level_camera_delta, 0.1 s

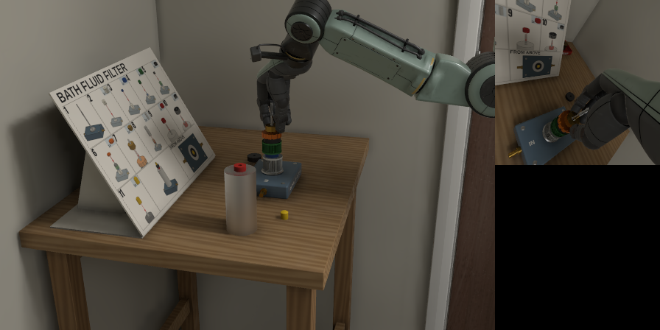R 47 382 1195, 0 100 1, -32 -1 95, 13, tips 13 40 147, 27 76 150, 5 68 147, -16 71 145. Base. Camera 522, -1 37 93, 100 2 0

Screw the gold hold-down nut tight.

R496499500500500500487t513521493i499485495m500499500r500501500 B500500500
